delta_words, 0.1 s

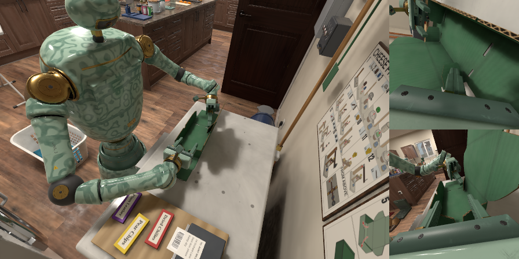R 12 588 516, 41 14 90, 91 0 -41, 63. L 120 616 675, -4 53 -84, 10 84 53, 0. Base. Camera 656, 5 70 72, 100 -7 0

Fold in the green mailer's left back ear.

R left 1 down 7 tipaway 0 open 1 L left 1 up 9 away 48 tipaway 1 cw 3 tipleft 1 open 1
